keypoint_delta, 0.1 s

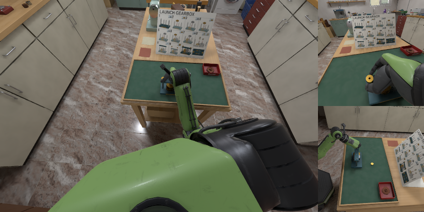R 29 512 451, -53 82 22, 51 10 85, 17, tips 14 25 124, 16 69 126, 7 44 70, -10 40 62. Base. Camera 639, 0 89 45, 100 0 0

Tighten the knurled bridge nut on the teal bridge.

R493495505512512484511510495t500500500i500500500m500500502r500500503 B500500500
